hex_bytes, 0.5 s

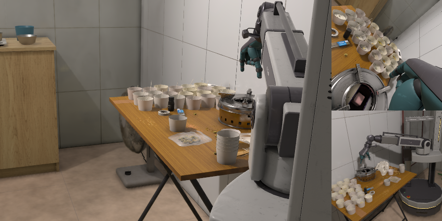R 304 298 1486, 11 99 0, -34 4 94, 65, tips 15 -10 122, 15 103 118, 6 37 87, -9 31 78, -18 32 71. Camera 483, 1 29 96, 100 -3 0

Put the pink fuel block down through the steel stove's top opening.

done
